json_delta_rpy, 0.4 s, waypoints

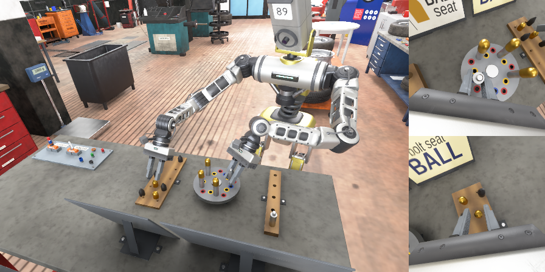R 696 -287 67, 59 6 -80, 11 -99 0, 31. L 582 -14 96, 52 -24 -82, -41 -91 0, 19. Base. Camera 1109 260 680, -67 -48 -56, -55 83 -5

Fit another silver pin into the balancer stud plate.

{"right": {"position": {"x": -1.3, "y": 0.9, "z": -12.2}}, "left": {"position": {"x": -1.1, "y": 0.9, "z": -9.9}, "grip": 0.00}, "base": {"forward": -0.1, "left": 0.0, "turn_left": 0.0}}
